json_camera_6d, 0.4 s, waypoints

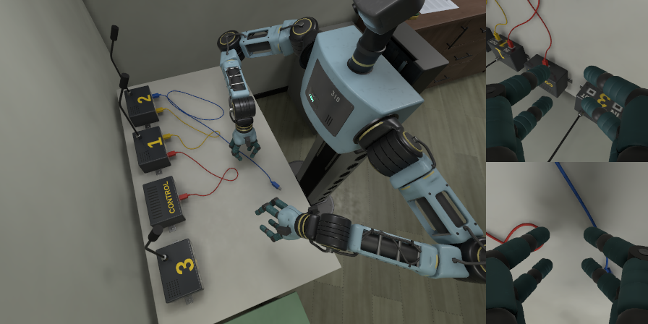R 7 -35 953, 2 63 78, 96 -24 16, 32, tips 19 -24 131, 19 24 131, -19 23 131, -19 -24 131. L 67 162 713, -59 4 80, 27 95 15, 31, tips 18 24 131, 19 -24 131, -19 -23 131, -19 24 131. Base. Camera 903, 3 -47 -88
{"right": {"position": [0.007, -0.035, 0.953], "rotation": [-0.287, -0.743, 0.605, 0.958, -0.238, 0.162], "gripper": 0.032, "thumb": [0.019, -0.024, 0.131], "index": [0.019, 0.024, 0.131], "middle": [-0.019, 0.023, 0.131], "ring": [-0.019, -0.024, 0.131]}, "left": {"position": [0.067, 0.162, 0.713], "rotation": [0.757, -0.310, 0.575, 0.271, 0.950, 0.155], "gripper": 0.031, "thumb": [0.018, 0.024, 0.131], "index": [0.019, -0.024, 0.131], "middle": [-0.019, -0.023, 0.131], "ring": [-0.019, 0.024, 0.131]}, "base": [0.000, 0.000, 0.000]}

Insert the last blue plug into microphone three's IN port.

{"right": {"position": [0.138, 0.077, 0.920], "rotation": [-0.720, -0.572, 0.392, 0.692, -0.627, 0.356], "gripper": 0.032, "thumb": [0.019, -0.024, 0.131], "index": [0.019, 0.024, 0.131], "middle": [-0.019, 0.023, 0.131], "ring": [-0.019, -0.023, 0.131]}, "left": {"position": [0.067, 0.162, 0.713], "rotation": [0.757, -0.309, 0.576, 0.271, 0.950, 0.155], "gripper": 0.031, "thumb": [0.018, 0.024, 0.131], "index": [0.019, -0.023, 0.131], "middle": [-0.019, -0.023, 0.131], "ring": [-0.019, 0.023, 0.131]}, "base": [0.000, 0.000, 0.001]}
